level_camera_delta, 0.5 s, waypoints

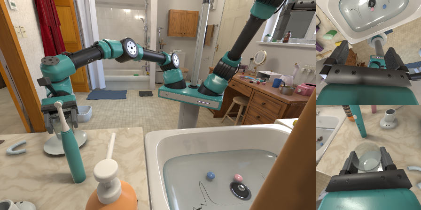R -285 259 371, 46 39 -80, -87 0 -49, 56. L 345 -14 370, 0 100 0, -90 0 44, 94. Camera 1199, 2 44 90, 100 -4 0

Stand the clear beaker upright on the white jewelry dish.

R497504500499500499495 L500500500
